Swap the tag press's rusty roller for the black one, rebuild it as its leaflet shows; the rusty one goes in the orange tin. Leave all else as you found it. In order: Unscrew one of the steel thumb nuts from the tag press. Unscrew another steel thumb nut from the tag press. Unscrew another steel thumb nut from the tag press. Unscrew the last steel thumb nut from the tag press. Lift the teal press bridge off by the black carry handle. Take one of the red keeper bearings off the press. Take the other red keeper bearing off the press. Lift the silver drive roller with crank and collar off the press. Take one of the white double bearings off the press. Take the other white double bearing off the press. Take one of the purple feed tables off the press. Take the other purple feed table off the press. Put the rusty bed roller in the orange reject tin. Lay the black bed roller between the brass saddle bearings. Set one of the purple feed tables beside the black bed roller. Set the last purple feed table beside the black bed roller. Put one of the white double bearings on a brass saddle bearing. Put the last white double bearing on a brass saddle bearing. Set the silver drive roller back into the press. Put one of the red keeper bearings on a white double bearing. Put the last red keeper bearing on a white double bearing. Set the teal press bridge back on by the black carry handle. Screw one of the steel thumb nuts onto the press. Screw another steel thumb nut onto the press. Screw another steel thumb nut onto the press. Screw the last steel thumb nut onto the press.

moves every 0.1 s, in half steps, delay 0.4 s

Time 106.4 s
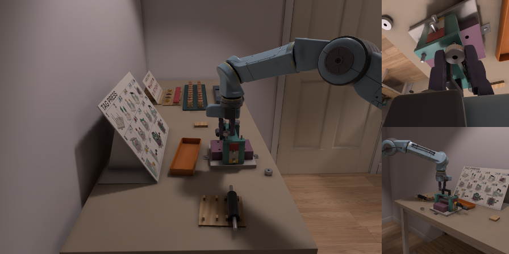C524 R529605463500600500402500522024e582538404

R530508474499592498500
R532512473499596498500
R530518474499598498500
R532526473499602498500
R533528473501602497500
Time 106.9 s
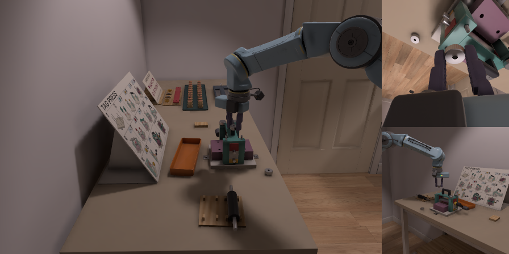C524 R535600458500600500431500573024e584527399

R532530471499602498500e482478467
R534536470499606498500
R535542472499608498500
R537550471499610498500
R535562472499610498500
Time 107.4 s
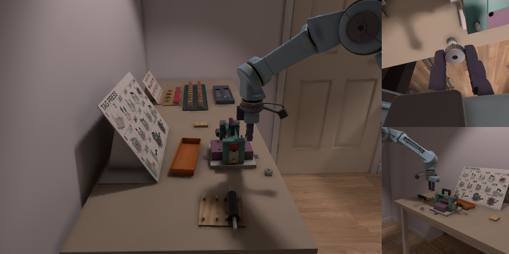C524 R544606451500600500519500598024e584518392

R533574473499606498500
R527578478499582498500
R519578484499554498500
R508558494500528500500
R502534499
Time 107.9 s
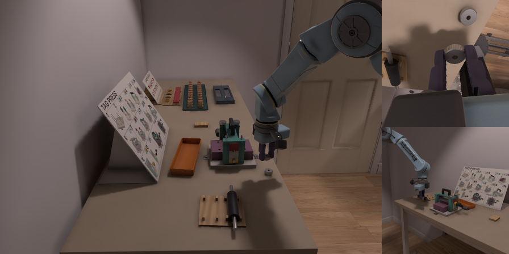C524 R553621443499600500594501534024e577517385

R502514499
hold
R500502500
hold
R500502500500500500510
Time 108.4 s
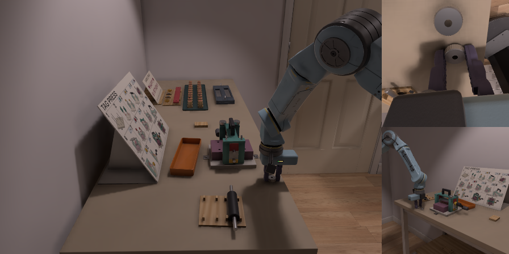C524 R557636440499600500600501499024e572525387

hold
hold
hold
hold
hold
R496498500
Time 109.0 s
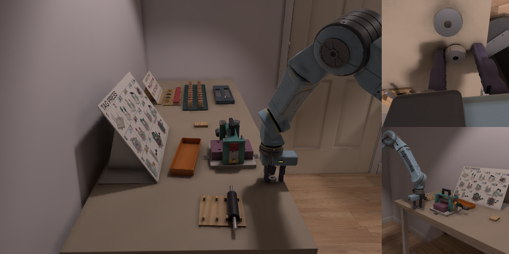C524 R557636440499600500600501499034e572525388

R494494501
R496476500
R496456502499502498500
R493444512496516500500
R486440527491536500500
R480436550486562503500
R467434565483582506500
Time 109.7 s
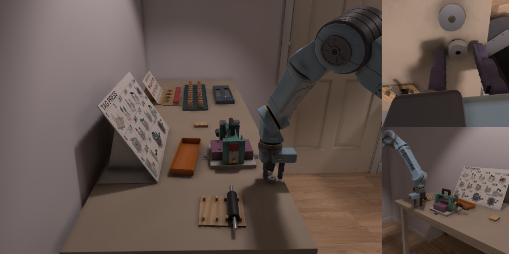C524 R556632441499600500600501499034e572524387

R464436576480596510500
R463442578480602514500
R462450581485602519500
R460454582488602521500
R461460579493600521500
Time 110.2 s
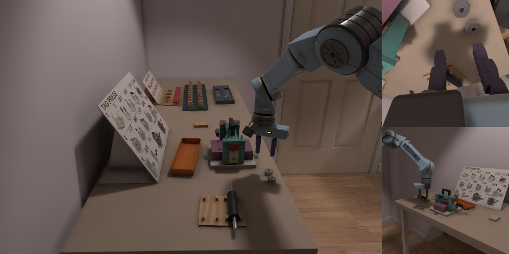C524 R550615452494599491585500448034e572525387

R463464580497600521500
R466472577502594521500e487526504
R467480574505590520500
R469488569509584518500
R473500564511580517500
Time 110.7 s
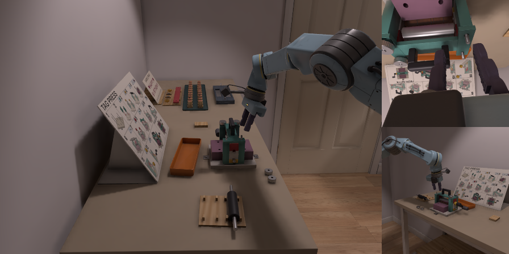C524 R539601474468595498507500400034e575535397

R477510558511572513500
R480528545509556509500
R488544530508536507500
R495550518506520504500
R498544505
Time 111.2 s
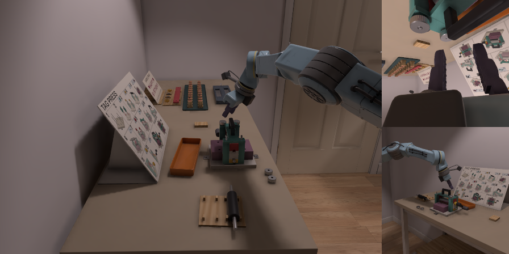C524 R531597492464588532433500425034e570543397

R497528499
R496514497502500499466
hold
R499502498500500500500
R503500501
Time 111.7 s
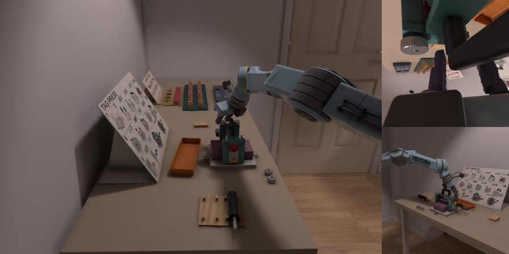C524 R529608497469585543418500443034e566554397

hold
hold
hold
hold
R499500503500480500500
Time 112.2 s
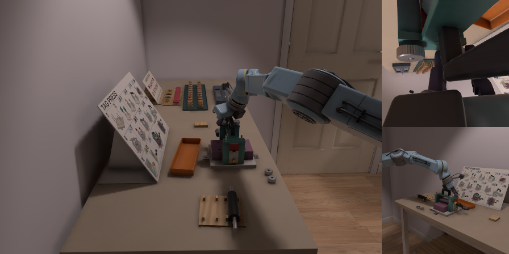C524 R528609497470585544418500443024e565554397

R496500502500460500500
R495498503500454500500
R496498502499460503510
R501498502499492503504
R503500501500524500500
R489500505499524498500
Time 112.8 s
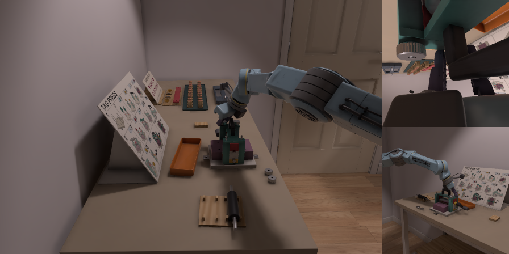C524 R527609497464585539427500432024e568554400

R482500513
R490502516
R508500512
R525500497
R532500475e474448464
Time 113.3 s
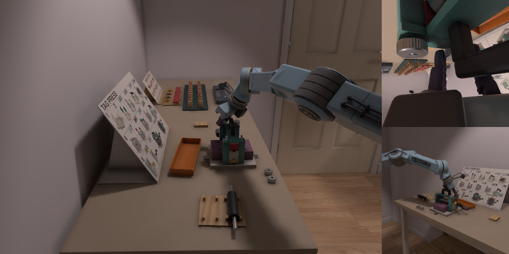C524 R527609498463585537429500429028e570556402

R524500471502500499500e473454462
R504500480e481478476
R483500502
R468498522
R474500528
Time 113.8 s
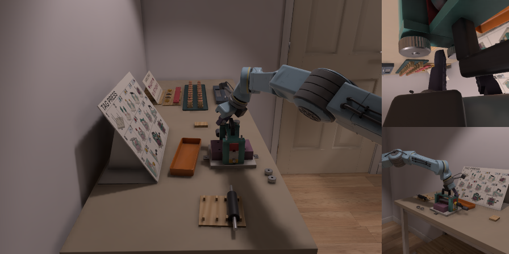C524 R528609497462585537429499429029e569554401

R494502521
R518500505
R531498482
R528500471
R513500476
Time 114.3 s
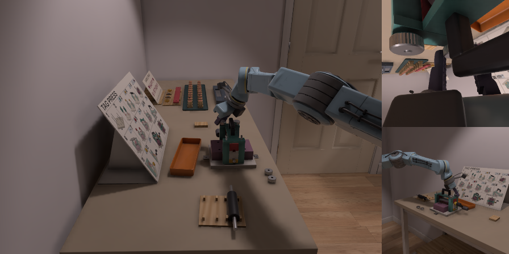C524 R525609499463585538429500429028e571559403

R492500493
R472498516
R469500528
R487504524
R510502511
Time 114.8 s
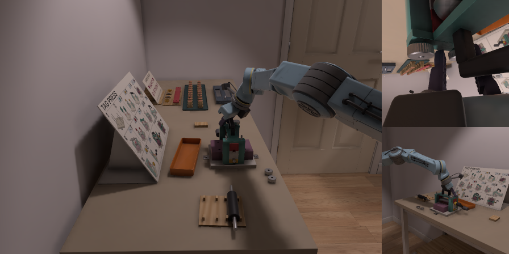C524 R530609496462585538429500429029e568551399

R527498491
R530498474
R521498474
R501500484
R480500505
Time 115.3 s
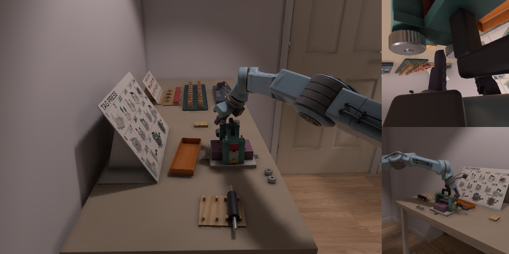C524 R526609500463585537429500429030e572559404

R468500525
R477500527
R500502518
R519498502
R529500481
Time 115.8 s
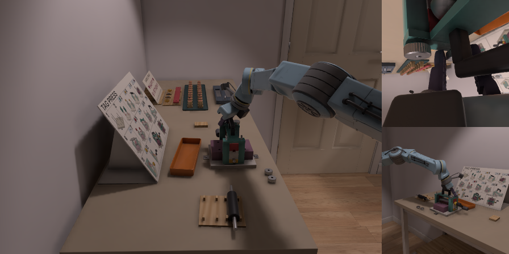C524 R528608496463585538429500429028e568553400

R528500471
R513498476
R490500494
R471500514
R471502527
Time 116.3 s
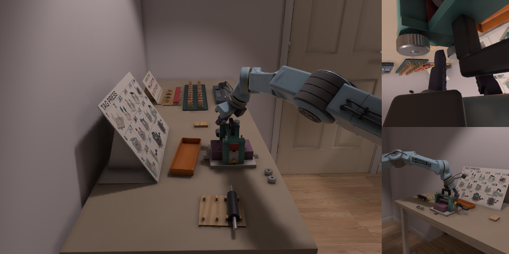C524 R528609498462585537429500429029e570555402

R487502524
R510500511
R527496491
R532498473e472450465
R520500472
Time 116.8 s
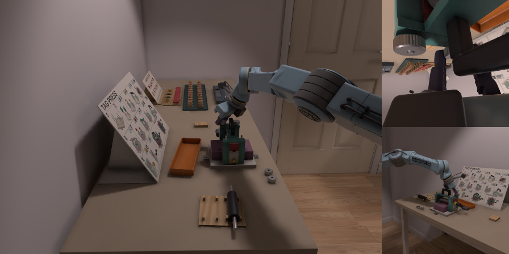C524 R526608499463585538429500429028e571557403

R499500485
R479500508
R468500527
R479502526
R500502518
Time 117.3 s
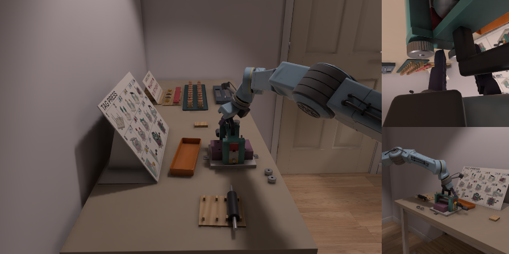C524 R530608496462585538429500429028e568551399

R520498499
R532498480
R526498472
R509500478
R492502493
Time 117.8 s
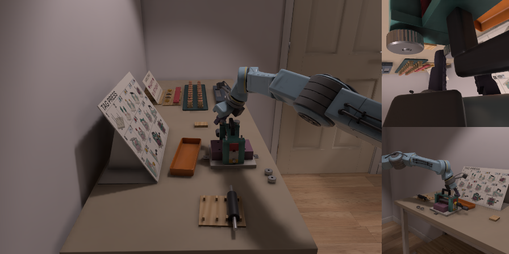C524 R526608500463585538429500429028e572559404

R485500510
R489500514
hold
hold
hold
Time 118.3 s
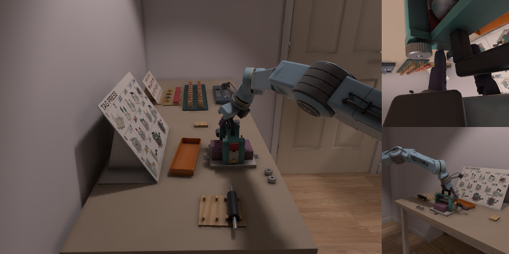C524 R529608495462585538429500429028e568551398

R498500501
R488500508
R480500514
R490502516
R508500512
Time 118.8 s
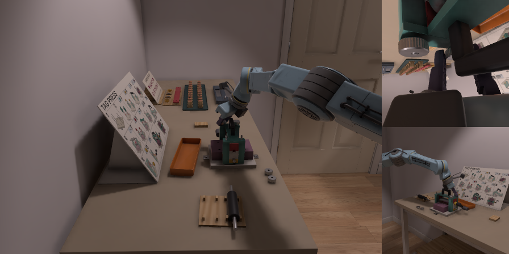C524 R528608497463585538429500429028e569554400

R524498495
R532500475
R524500471
R502500481
R481500503
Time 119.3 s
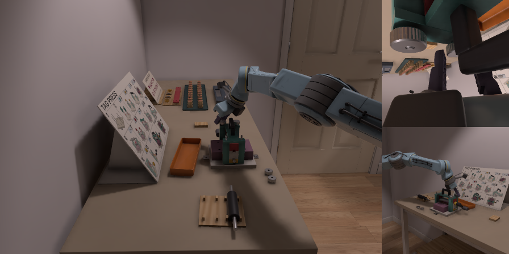C524 R526608500462585538429500429030e572559404

R467500523
R476500528
R498502519
R519498502
R531500482
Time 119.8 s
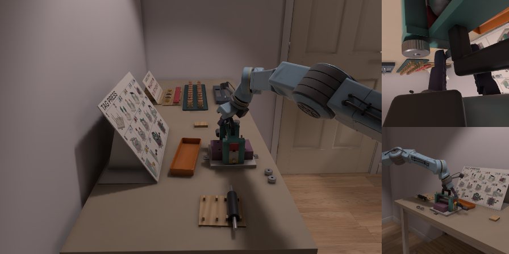C524 R528608496463585538429500429028e568552399

R528500471
R510500475
R488500495
R469500519
R472500529
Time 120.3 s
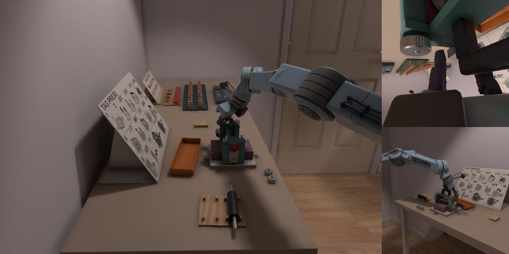C524 R529608497462585538429500429029e570554401

R491502522
R514500506
R529498486
R529500473
R516500474e476468469
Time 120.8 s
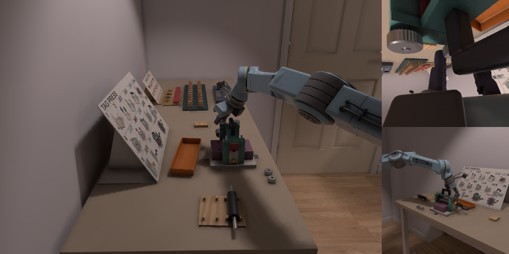C524 R525608499463585537429500429028e571557403

R495500489e487496486
R475500512e505532515
R469500528
R484502526
R506502513
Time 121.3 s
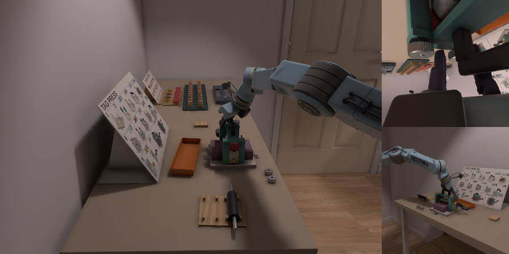C524 R530608495462585538429500429028e568551399

R525498492
R532500473
R522500472
R502500481
R480500505
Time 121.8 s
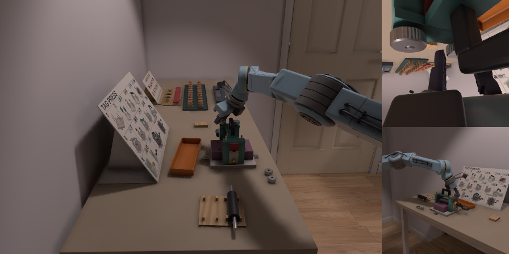C524 R526608500462585537429500429029e572559404

R468498525
R478500528
R500502518
R520500499
R531500481
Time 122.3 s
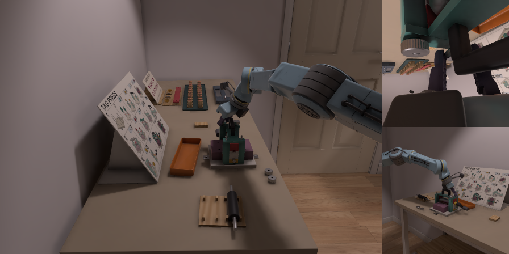C524 R527608497463585538429500429028e568553399

R526500472
R509500478
R488500495
R469498519
R472502529
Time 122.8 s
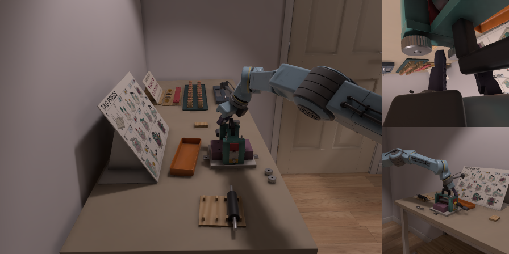C524 R529608497462585538429500429029e570554401

R491504522
R512500507
R527498487
R531500472
R516498474
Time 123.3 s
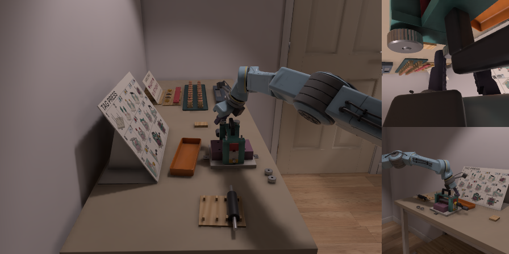C524 R526608499463585538429500429028e571558403

R496500487
R476500510
R468500527
R481502525
R503502514
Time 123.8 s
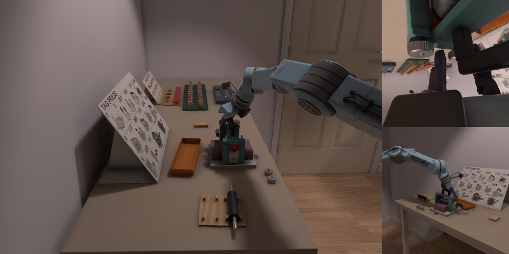C524 R530608496462585538429500429028e568551399

R521498498
R531498481
R524498472
R507500479
R486500498
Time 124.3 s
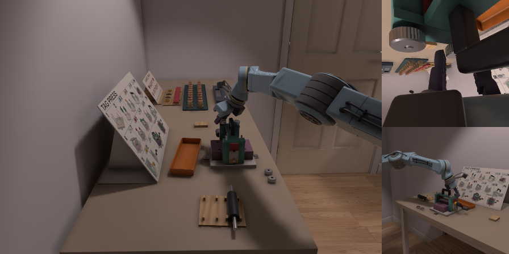C524 R526608500462585537429500429029e572559404

R468500520
R474502528
R493502521
R506500513
hold
